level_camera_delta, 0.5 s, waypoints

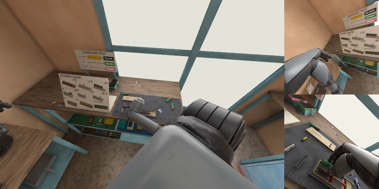R -27 675 434, 0 100 -1, 15 0 99, 11, tips 17 33 123, 25 60 124, 6 60 124, -13 42 57. L -467 291 148, 0 100 0, 70 0 -72, 96, tips 17 13 122, 29 -106 123, 6 -107 125, -18 -107 121. Base. Head -44 49. Camera 1579, 0 75 66, 100 0 0

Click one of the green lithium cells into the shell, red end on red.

R498510500500500498489t502514496i500493498m500494498r500499500 L500500500 B500500500
